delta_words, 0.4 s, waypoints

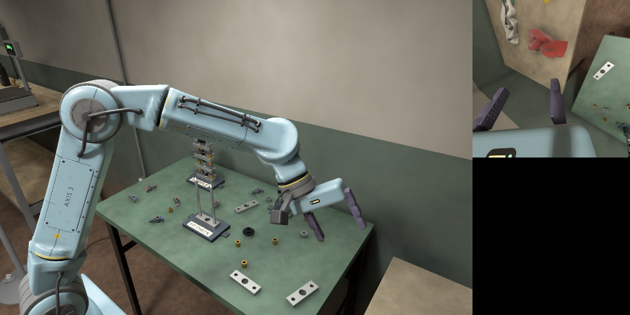R 145 426 476, 42 83 -36, -81 52 28, 72. Base. Camera 767, -2 47 88, 100 5 0

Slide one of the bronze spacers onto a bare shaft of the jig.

R right 72 away 16 tipnear 14 ccw 15 tipright 10 B500500500
